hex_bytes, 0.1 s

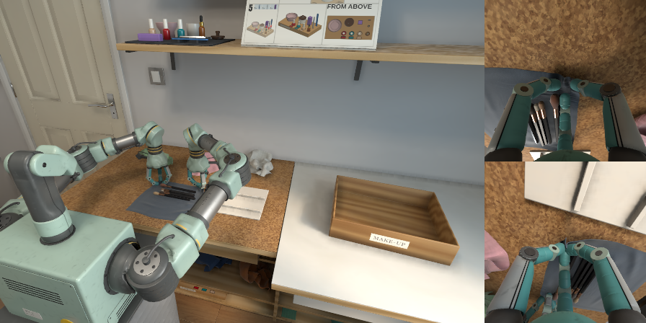R -175 638 963, 1 100 5, -49 5 -87, 0, tips 0 -8 144, 5 5 142, -4 1 141. L -364 654 1015, 0 100 0, -23 0 97, 18, tips 0 18 144, 14 -8 144, -14 -8 144. Base. Camera 666, 0 47 88, 100 -1 0

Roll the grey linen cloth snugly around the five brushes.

800800800800800800E06800800800800800800800800800800800800800800800C0980080080080E7F98067F17F6808800800800
